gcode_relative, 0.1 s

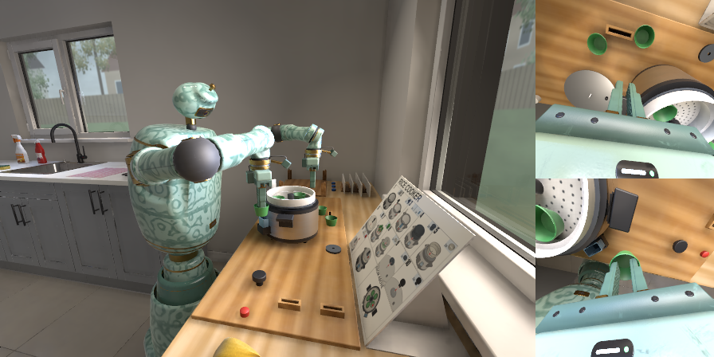R 405 -119 186, 0 0 -100, 47 -88 0, 20. L 552 174 179, 0 0 -100, 1 -100 0, 9. Base. Camera 615 -840 457, -24 94 -24, 97 24 -3

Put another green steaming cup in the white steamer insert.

T1 G91 G1 X10.3 Y15.6 Z17.1 A0.1 B-0.1 C2.8 S23.6
T2 G91 G1 X7.9 Y17.0 Z-17.4 A0.1 B0.0 C2.9 S9.6
